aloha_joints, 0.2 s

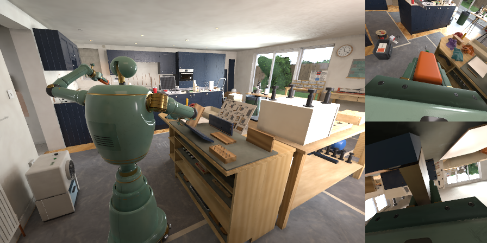R joints 70 32 -86 81 40 -116 -36, 635 -327 976, 62 -70 -35, 75 66 0, 18. L joints 62 101 -24 109 113 -71 35, 456 509 1341, 87 0 -49, 0 -100 0, 42. Torso joints 363. Base. Camera -758 -629 1431, 91 27 -32, 28 -96 -1
[1.089, 1.771, -0.413, 1.894, 1.965, -1.239, 0.613, 0.38, 1.218, 0.550, -1.504, 1.414, 0.704, -2.023, -0.625, 0.16, 0.363, 0.000, 0.000, 0.000]

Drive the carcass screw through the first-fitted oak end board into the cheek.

[1.091, 1.773, -0.412, 1.895, 1.967, -1.238, 0.613, 0.29, 1.265, 0.578, -1.479, 1.423, 0.848, -1.961, -0.706, 0.00, 0.363, 0.000, 0.000, 0.000]
